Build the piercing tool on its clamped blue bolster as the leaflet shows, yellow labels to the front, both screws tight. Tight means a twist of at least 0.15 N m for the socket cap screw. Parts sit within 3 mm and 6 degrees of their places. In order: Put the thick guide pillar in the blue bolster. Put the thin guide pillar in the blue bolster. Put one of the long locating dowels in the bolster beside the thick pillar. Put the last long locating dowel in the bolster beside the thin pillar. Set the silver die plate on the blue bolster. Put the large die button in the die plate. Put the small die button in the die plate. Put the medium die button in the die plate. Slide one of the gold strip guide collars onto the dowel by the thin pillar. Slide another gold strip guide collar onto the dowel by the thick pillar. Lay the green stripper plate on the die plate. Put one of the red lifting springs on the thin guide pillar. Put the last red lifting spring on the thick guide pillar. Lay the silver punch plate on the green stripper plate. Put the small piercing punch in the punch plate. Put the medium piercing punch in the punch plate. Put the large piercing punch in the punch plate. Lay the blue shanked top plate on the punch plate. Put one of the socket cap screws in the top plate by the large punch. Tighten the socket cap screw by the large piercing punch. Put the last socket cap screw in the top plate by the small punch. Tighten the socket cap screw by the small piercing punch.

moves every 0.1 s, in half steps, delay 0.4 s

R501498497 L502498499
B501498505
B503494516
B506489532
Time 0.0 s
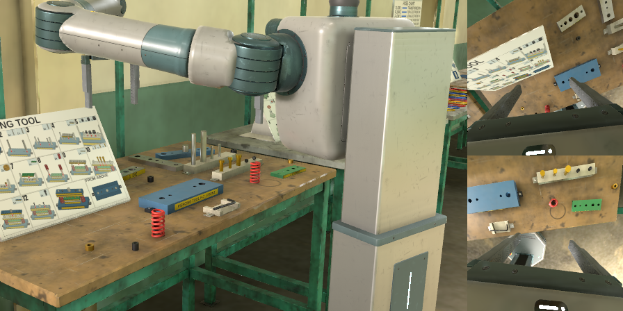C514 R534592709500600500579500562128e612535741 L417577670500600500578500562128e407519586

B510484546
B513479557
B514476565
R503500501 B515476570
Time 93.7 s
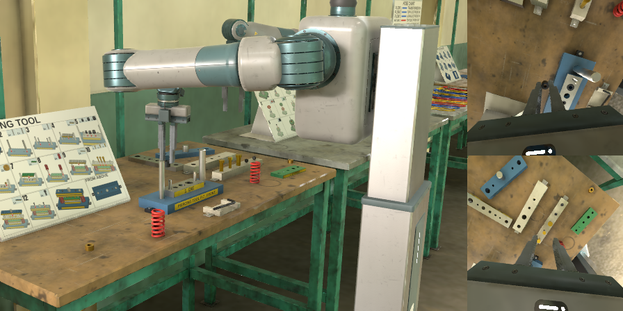C514 R501594761500600500598500481041e577540796 L453625701499600501598501482019e434546618

hold
hold
hold
hold
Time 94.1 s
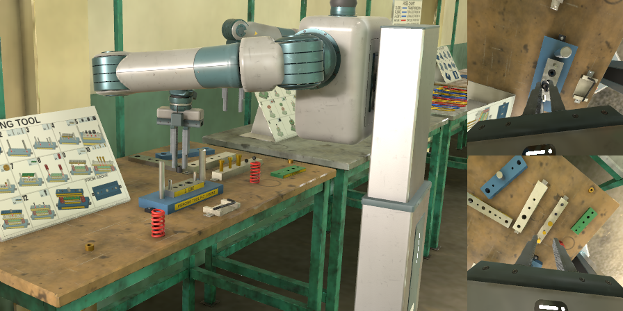C514 R501594761500600500598500481041e577540796 L463625686499600500598501482019e431547608

hold
hold
hold
hold
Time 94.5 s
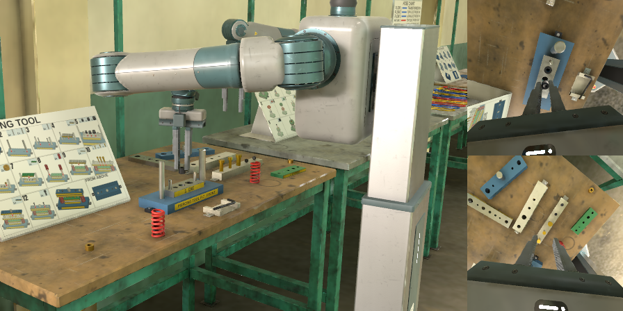C514 R501595761500600500598500481041e577540796 L465625684500600500598500482019e431547607

L501510497
L501522497
L501536497e503520501
L500542500e504522503
L499540498
L502532499
L501526497
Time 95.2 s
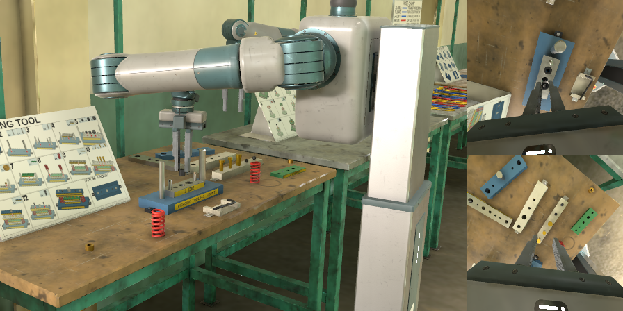C514 R501594761500600500598500481041e577540796 L465627684500600500598500482019e431548607

L501524497
L501520497
L501514497
L501508497
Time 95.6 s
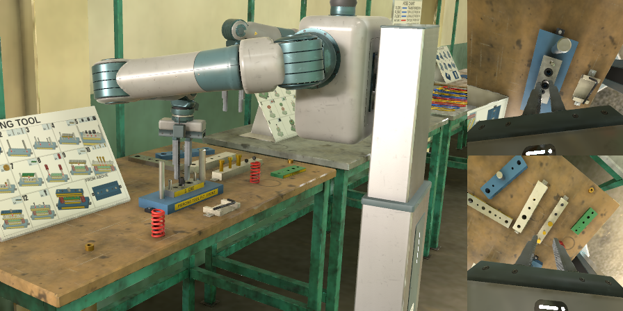C514 R501595761500600500598500481041e577540796 L464633684500600500598500482019e432551607

hold
hold
hold
L501498497500500500526
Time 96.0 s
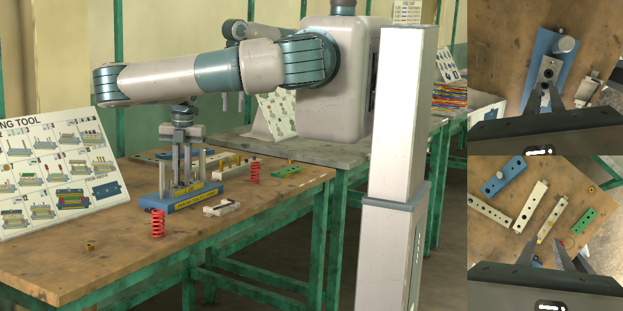C514 R501595761500600500598500481041e577540796 L464636684500600500598500482019e432553607

hold
hold
hold
L501496497
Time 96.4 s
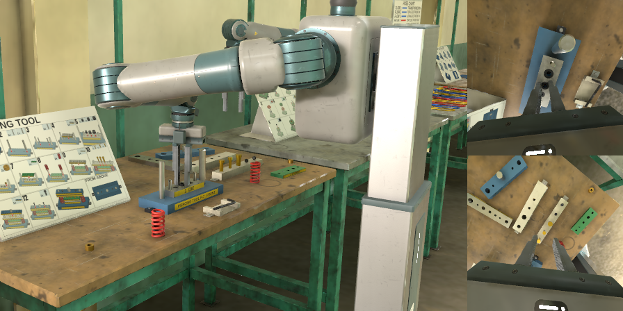C514 R501595761500600500598500481041e577540796 L464637684500600500598500482024e432554607

L501484497
L501466497
L499432494
L494400485
L485378463
L473372440e480418431
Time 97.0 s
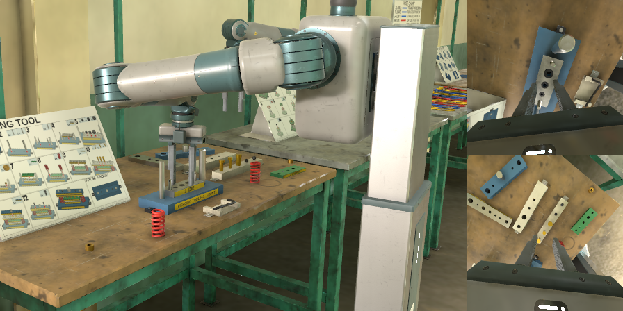C514 R501595761500600500598500481041e577540796 L464636684500600500598500482045e432554607

L458392407e480426400
Re498496501 L448418383
L439456365
L435480358
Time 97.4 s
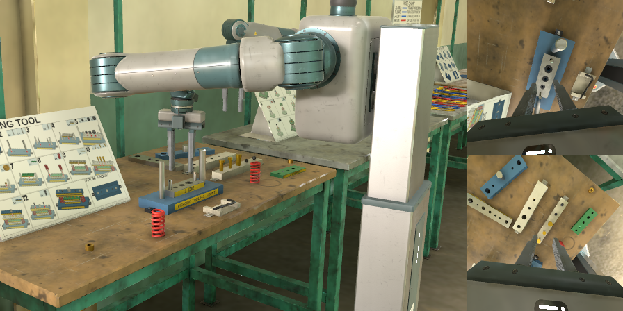C514 R501595761500600500598500481041e577540796 L463623682500600500598500482045e430546605

L433506352
L434520352
L434528352e531514342
Re495504498 L433532352e539512345
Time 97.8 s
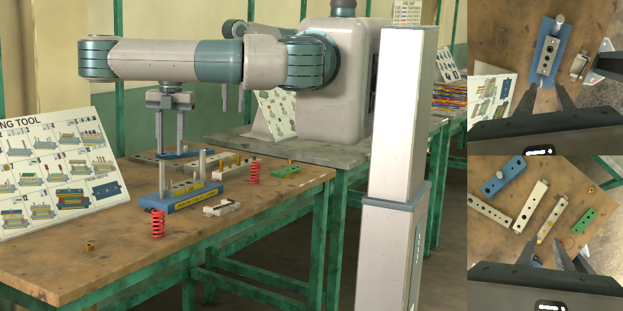C514 R501595761500600500598500481041e577540796 L456609666500600500598500482045e428536586

L433532352e548508349
L434536352e554510361
L433534354e560508368
L434536356e564510377
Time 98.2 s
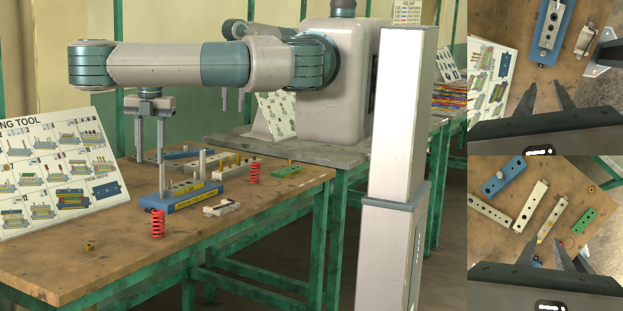C514 R501594761500600500598500481041e578539796 L445611643500600500598500482045e430537560

L434542356e565508390
L436550360
L442566370
L448580387
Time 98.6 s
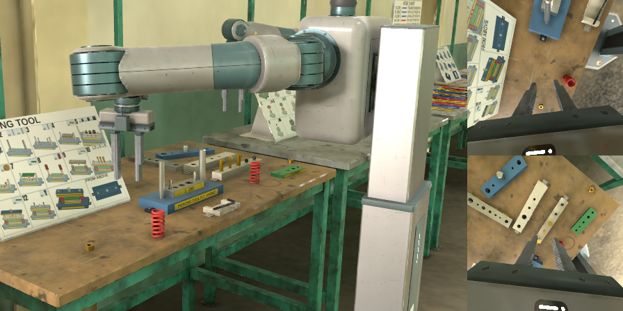C514 R501594761500600500598500481041e578540796 L434616620500600500598500482045e438538536

L462582418
L477576447
L491556473
L497536490
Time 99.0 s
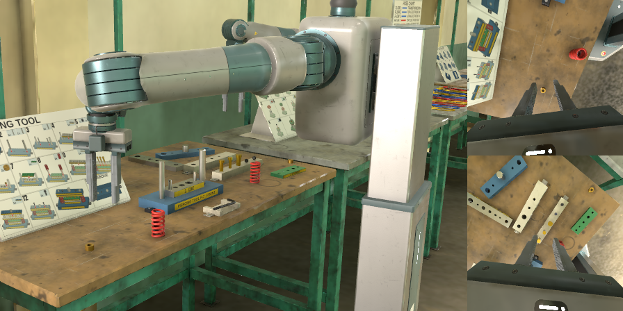C514 R501594761500600500598500481041e577540796 L423624598500600500598500482045e449540519

L501518497
hold
hold
hold
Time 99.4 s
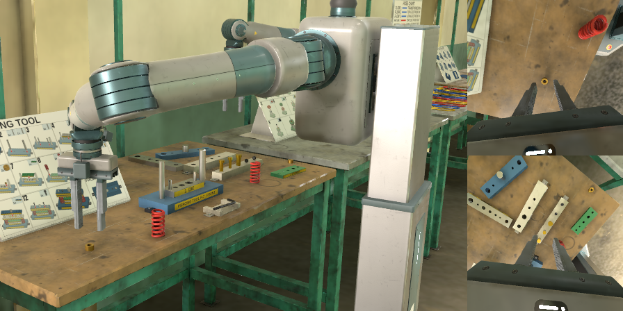C514 R501594761500600500598500481041e577540796 L418637587500600500598500482045e453544514

hold
hold
hold
L504498503
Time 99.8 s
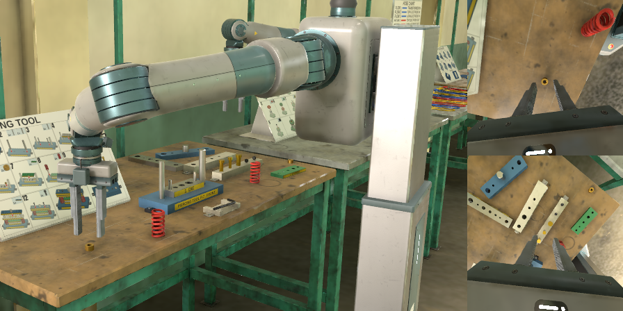C514 R501594761500600500598500481041e577540796 L418639587500600500598500482045e453545514

hold
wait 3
L500512500
L500524500
L499538498
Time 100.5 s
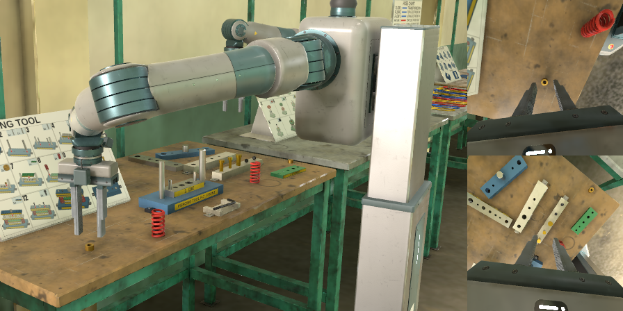C514 R501594761500600500598500481041e577540796 L418639587500600500598500482045e453545514

L500540500
L499536498
L502524499
L502512499
hold
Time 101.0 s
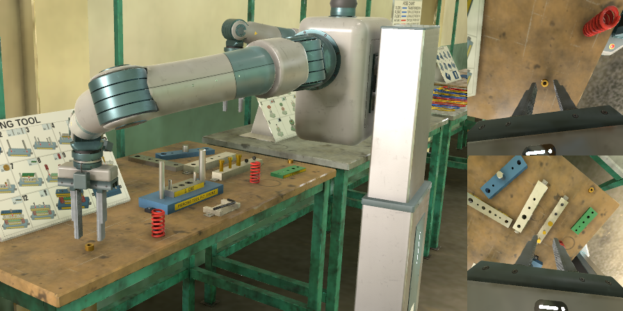C514 R501594761500600500598500481041e577540796 L418643587500600500598500482045e452546515

L502502499
hold
hold
hold
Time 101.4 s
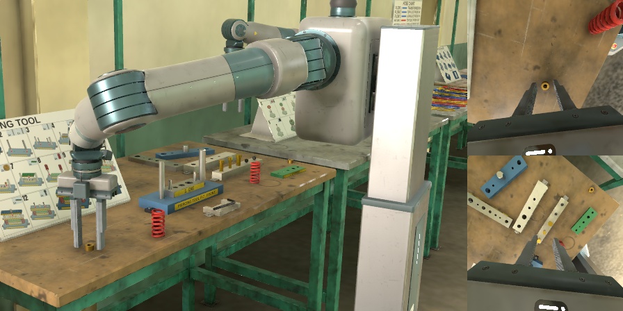C514 R501594761500600500598500481041e577540796 L418647587500600500598500482045e452548516

L502498499500500500460
L502498499500500500460
L502498499500500500477
hold
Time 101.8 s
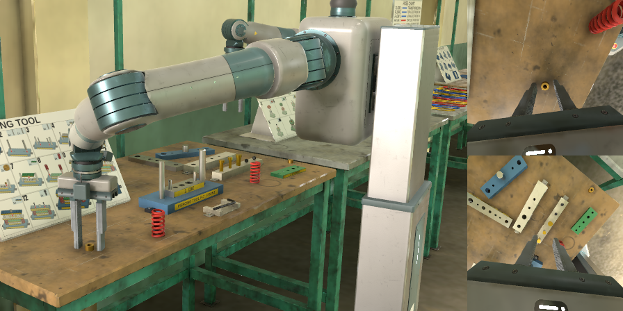C514 R501594761500600500598500481041e577540796 L418648587500600500598500482045e452548516

L502494499
L502482499
L503464501e499482498
L504436503
L508410512
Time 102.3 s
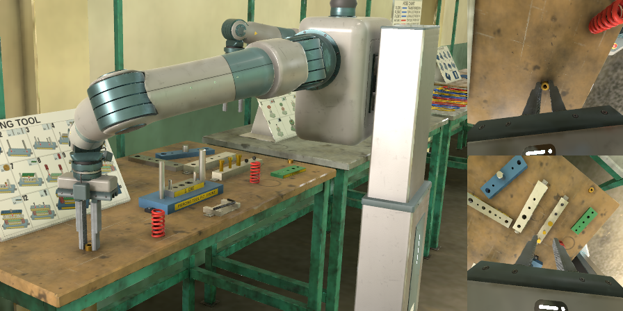C514 R501594761500600500598500481041e577540796 L418648587500600500598500482020e452548516

L520398539
L535398572
L547410604
L557424624e441484582
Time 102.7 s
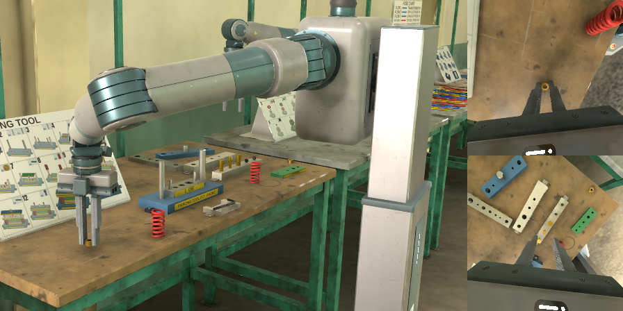C514 R501594761500600500598500481041e577540796 L418644587500600500598500482020e452546515

L563436634e434484602
L566446639e432482612
L569450642
L569452642
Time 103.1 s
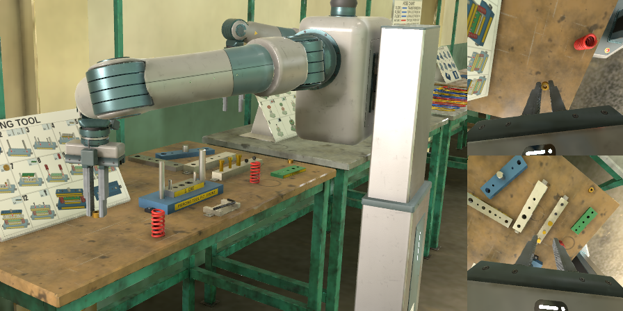C514 R501594761500600500598500481041e577540796 L422628596500600500598500482020e449542518

L569452642
L567452643
L567454643
L567458643e467478657
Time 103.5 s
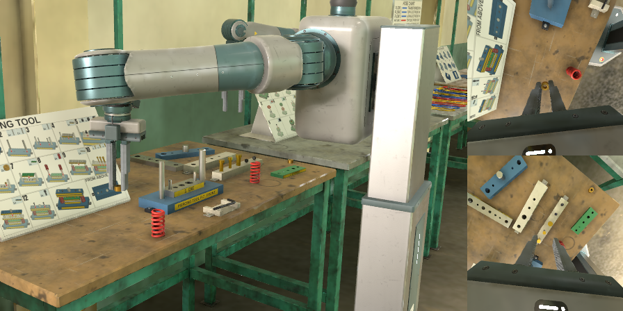C514 R501595761500600500598500481041e577540796 L432619618500600499598500482020e439539535

L568466645
L569478642
L562508628
L553538606
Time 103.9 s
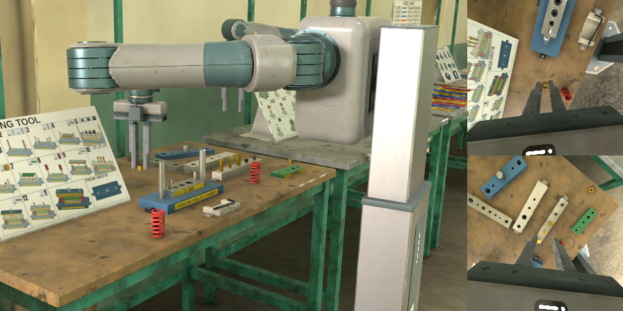C514 R501594761500600500598500481041e577540796 L442612641500600499598500482020e431537558

L536560569
L519566537
L509554513
L504536503
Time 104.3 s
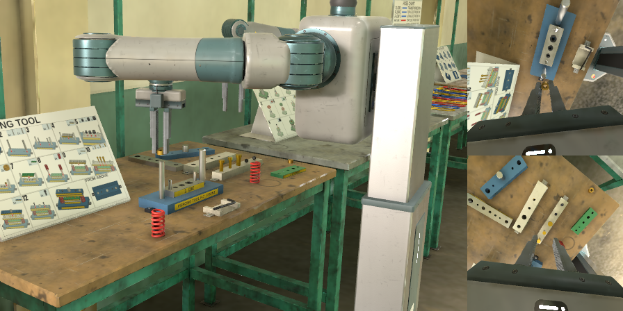C514 R501595761500600500598500481041e577540796 L452608664500600499598500482020e428535584

hold
L501508497
hold
hold
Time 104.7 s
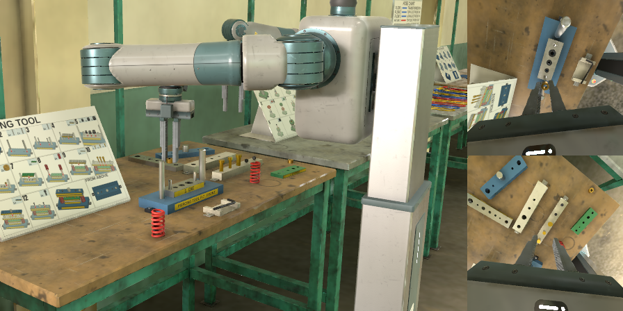C514 R501595761500600500598500481041e577540796 L457618673500600499598500482020e428542594

hold
hold
hold
hold
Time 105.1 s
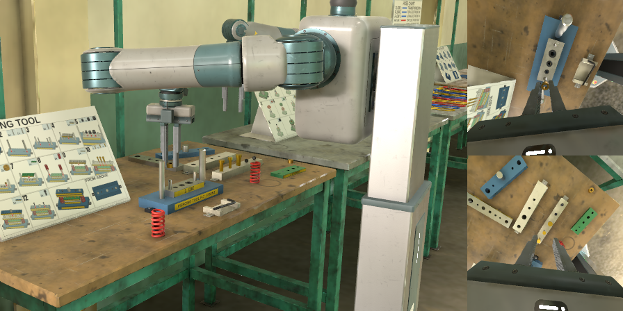C514 R501595761500600500598500481041e578540796 L457620673500600500598500482020e429543594

L500498496
hold
hold
hold
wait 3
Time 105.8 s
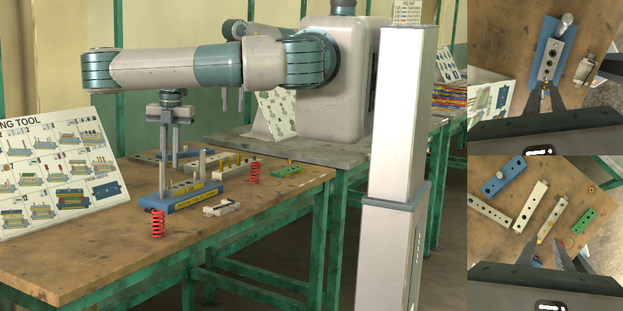C514 R501595761500600500598500481041e578540796 L457620673500600500598500482020e429544594

hold
L501510497
L501522497
L502536499
L502542499
L500540500e503520505
L499532498
L501530497
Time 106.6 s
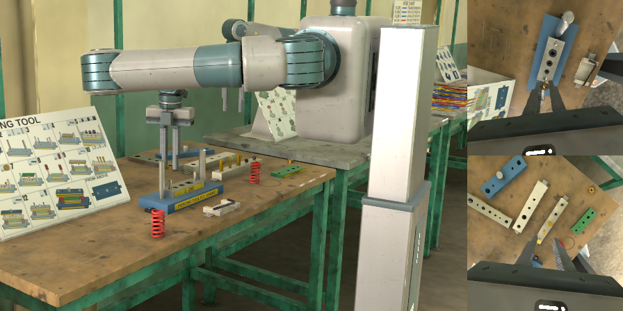C514 R501595761500600500598500481041e578540796 L457622673500600500598500482020e429544594

L501532497
L501536497
L501536497
L501530497
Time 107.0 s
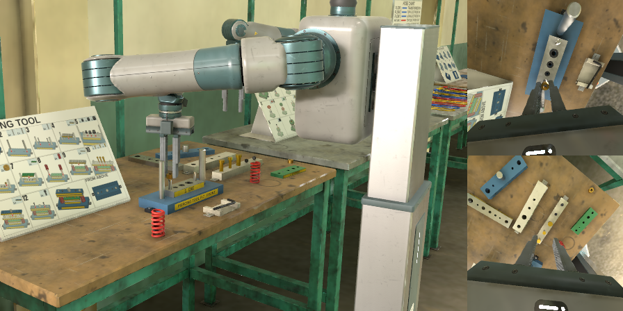C514 R501595761500600500598500481041e578540796 L457629673500600499598500482020e429548594

L501522497
hold
hold
L501500497
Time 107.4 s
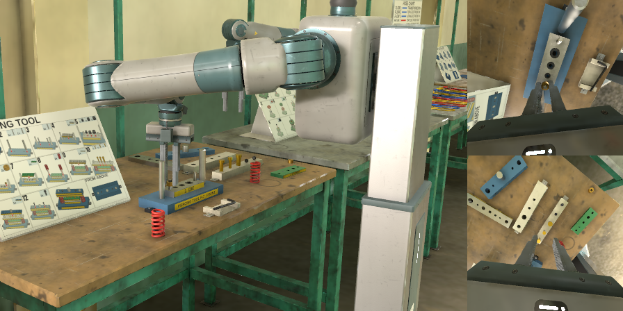C514 R501595761500600500598500481041e578540796 L457634673500600500598500482020e429551594

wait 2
R512504505500500500504 L501500497500500500517
R525512514 L501498497
R550528531 L501486497
R572542548 L502466499
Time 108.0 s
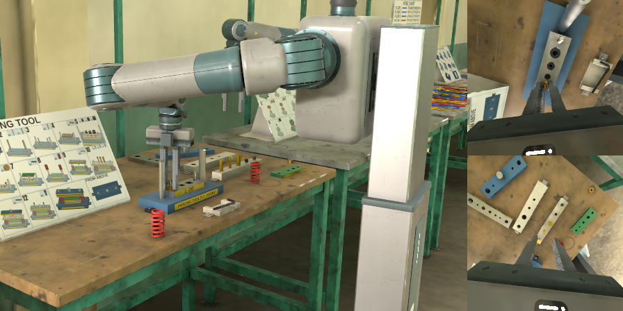C514 R501594761500600500598500481041e578540796 L457636673500600500598500482020e430553594

R594556564 L502434499
R606564574 L501402497
R613568579 L495376491
R616568580 L486362482e492414480
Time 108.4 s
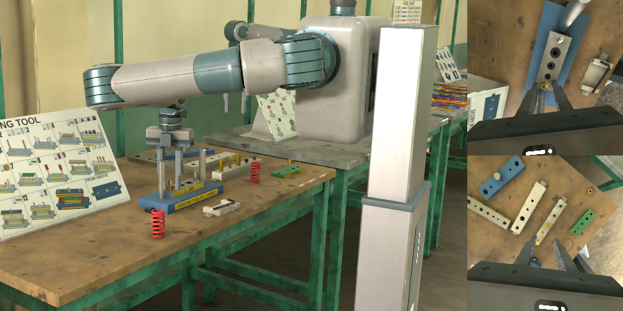C514 R504596763500600500598500481045e582540796 L457636673500600499598500482037e430553594

R616568580 L462370461500500500500e491416453
R616570580 L436390438e494428424
R615574578 L414420416
R614576576 L397446402
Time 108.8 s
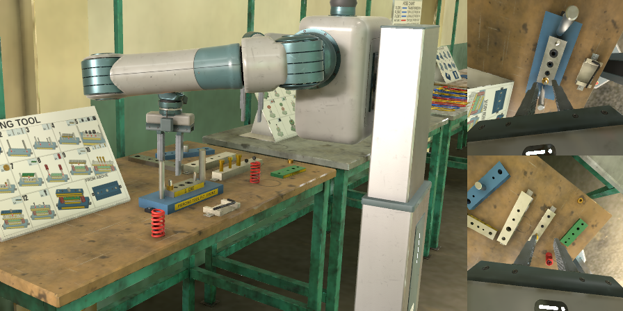C514 R520606774500600499598500481045e602542796 L456623673500600500598500482037e429545594

R608582573 L389464395
R598588567 L387470394
R573584550 L386474393
R548572532 L386474393e519490402
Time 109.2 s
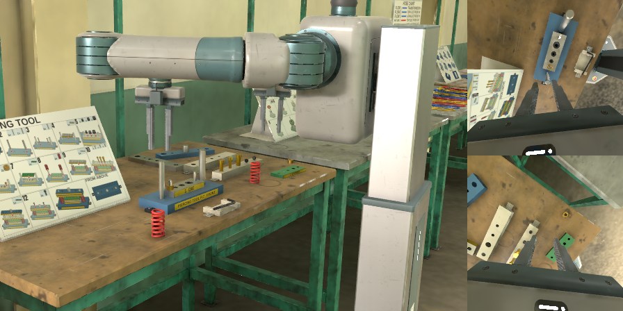C514 R538618788500600499598500481045e622539791 L448605666500600500598500482037e428533583

R526552516 L388474393e521490410
R512532505 L393476398e521486424
R504516500 L409478412
R502506499 L427482429
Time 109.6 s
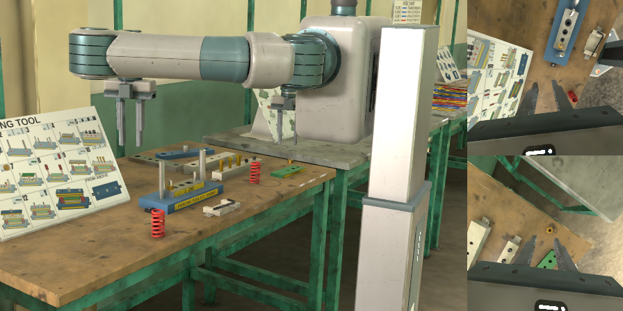C514 R553632798500600499598500481045e633537787 L430600649500600500598500482037e429531564

L448486448
L465490464
L478494475
L485496485
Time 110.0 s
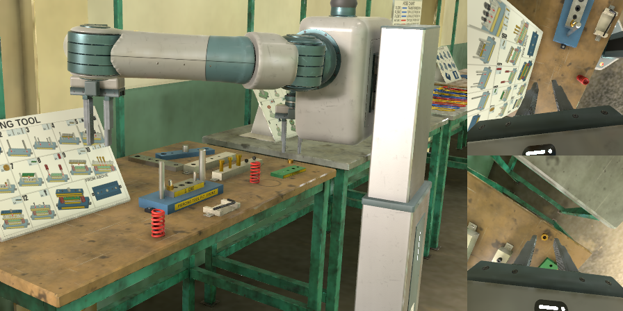C514 R556639801500600499598500481045e634538787 L413596634500600500598500482037e433530551

hold
hold
hold
hold
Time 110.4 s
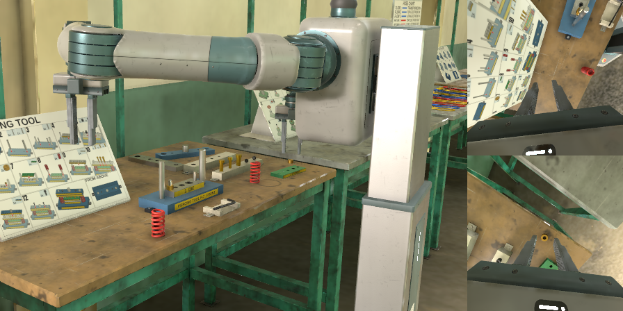C514 R556640801500600500598500481045e634538787 L406594627500600500598500482037e434529547

hold
hold
hold
R500498496
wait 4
R499510498
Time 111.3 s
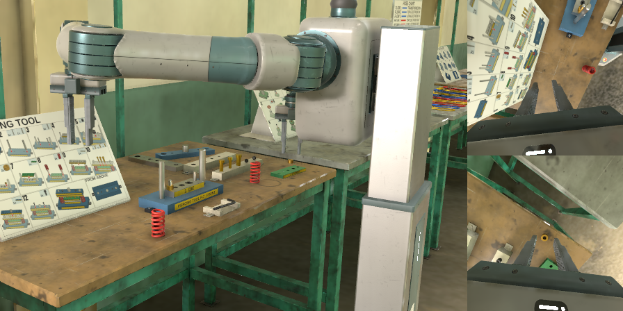C514 R556640801500600500598500481045e633538787 L405594626500600500598500482037e434529546

R499522498
R499536498500498500500
R499540498
R499534498
R500524496
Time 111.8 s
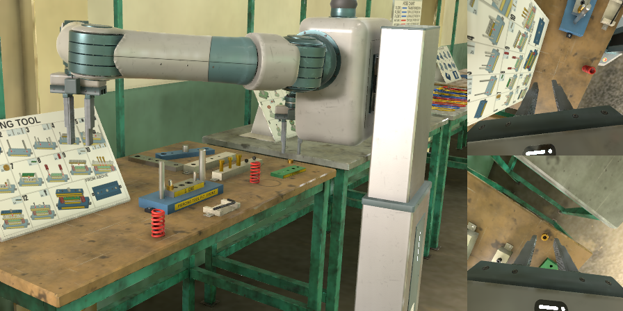C514 R556640800500600500598500481045e633538787 L405594626500600500598500482037e434529546

R501512497
hold
hold
hold
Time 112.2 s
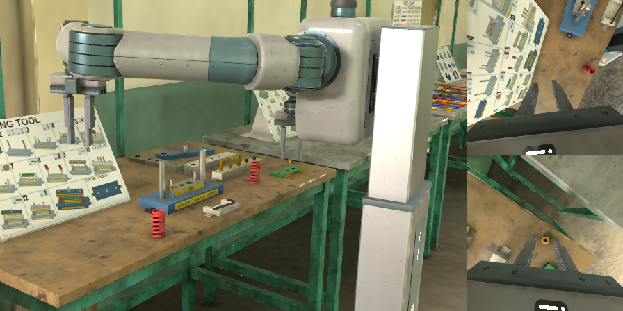C514 R556646800500600499598500482045e631540788 L405594626500600500598500482037e434529546

R501498497503500501460
R501498497503500501460
R502498499500500500461
R502498499500500500500
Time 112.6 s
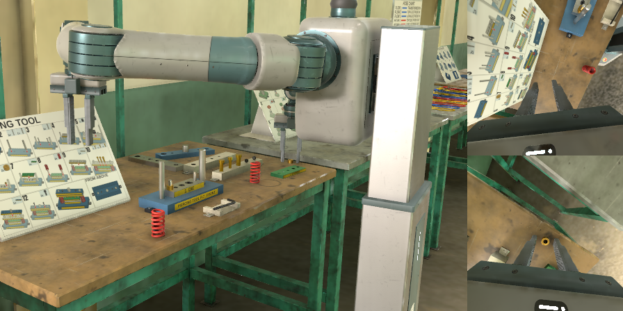C514 R556648800500600499598500482045e630541788 L405594626500600500598500482037e434529546

R502494499
R501482497
R501462497
R499432494
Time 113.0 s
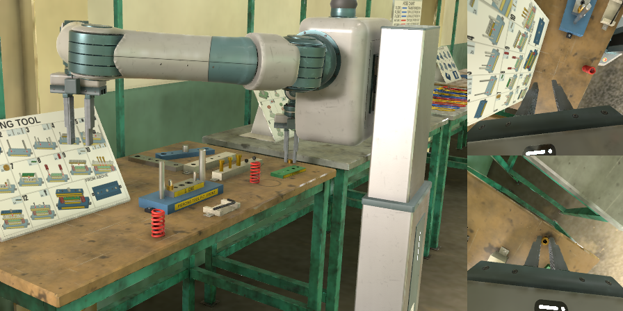C514 R556648800500600500598500482020e631541788 L405594626500600500598500482037e434529546

R493406486
R470398459
R448402430
R424420402e450512521
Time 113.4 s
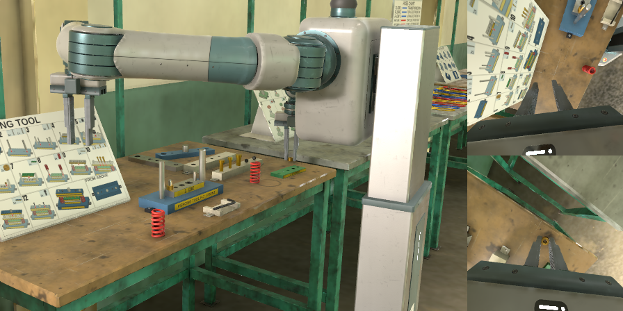C514 R556645800500600500598500482020e631540788 L405594626500600500598500482037e434529546

R411434384e425520530
R403448374e403522535
R402456371e382528534
R401460369
